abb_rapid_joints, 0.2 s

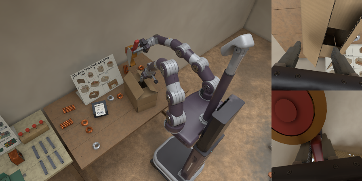R joints 2 55 13 42 -89 -83 52, 652 12 457, 15 99 -2, -93 13 -33, 26. L joints -21 19 11 108 -2 20 4, 484 33 283, 35 -12 -93, 31 95 0, 75. Torso joints 775. Base. Camera -263 810 1494, 46 -41 -78, -67 -74 -1
T_ROB_R: MoveAbsJ [2.0,54.7,12.9,41.5,-89.0,-83.4,51.6], vmax, fine, tool0;
T_ROB_R: g_MoveTo 26.4;
T_ROB_L: MoveAbsJ [-20.6,18.8,11.1,108.2,-2.2,20.0,4.3], vmax, fine, tool0;
T_ROB_L: g_MoveTo 74.8;
Set_torso [775.5];
Set_base [0.0,0.0,0.0];

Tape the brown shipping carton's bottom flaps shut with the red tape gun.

T_ROB_R: MoveAbsJ [2.0,54.5,13.1,41.6,-88.8,-83.4,51.1], vmax, fine, tool0;
T_ROB_R: g_MoveTo 14.7;
T_ROB_L: MoveAbsJ [-20.6,18.9,11.1,108.2,-2.2,20.1,4.3], vmax, fine, tool0;
Set_base [-0.1,0.0,0.0];
